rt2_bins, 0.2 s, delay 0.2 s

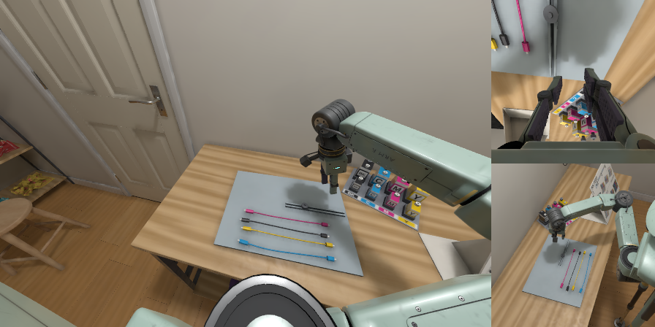R 656 -125 107, 9 -30 -95, 96 27 0, 34. Base. Head 19 43. Camera 234 27 524, 69 24 -68, 33 -95 0

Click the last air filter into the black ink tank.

0 115 144 118 128 128 120 183 128 128 128 128 128
